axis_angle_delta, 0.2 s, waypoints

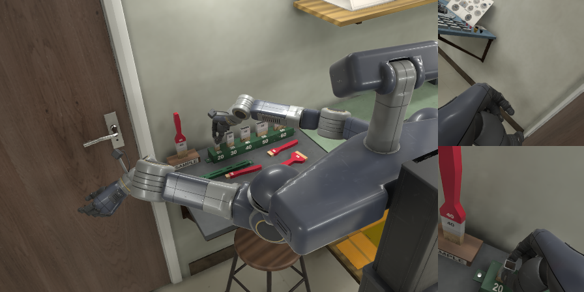R 714 83 90, 5 26 -96, 100 -5 3, 2, tips 15 35 123, 17 58 125, 6 45 63, -10 43 56, -22 42 51. L 574 606 121, 58 68 -44, 77 -63 5, 18, tips 15 -24 125, 16 -70 126, 6 -44 74, -10 -40 66, -21 -39 59. Base. Camera -401 527 959, 74 -30 -60, -42 -90 -7

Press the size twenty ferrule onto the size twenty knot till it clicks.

right position: -0.2 -0.2 -2.0; rotation: -0.53 0.83 -0.17 1.8; gripper: 0.0; thumb: 0.4 3.1 -1.5; index: 0.6 -3.2 -1.7; middle: 0.0 0.0 0.1; ring: 0.0 0.0 0.0; little: 0.0 0.0 0.0
left position: 0.2 0.1 -0.2; rotation: -0.16 0.99 0.06 0.2; gripper: 1.7; thumb: 0.0 0.0 0.0; index: 0.0 0.0 0.0; middle: 0.0 0.0 0.0; ring: 0.0 0.0 0.0; little: 0.0 0.0 0.0
base: 0.0 0.0 0.0
